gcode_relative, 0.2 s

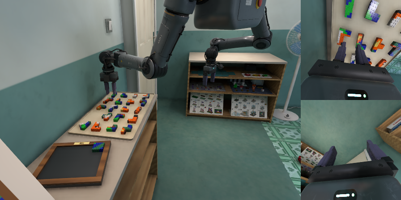R 266 -379 29, 0 0 -100, 0 100 0, 94. L 527 291 73, -1 0 -100, -79 -61 1, 32. Base. Camera -403 839 481, 67 -62 -40, -69 -72 -2

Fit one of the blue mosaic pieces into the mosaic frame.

T2 G91 G1 X39.6 Y-33.1 Z-2.6 A0.0 B-0.3 C-1.3 S31.5
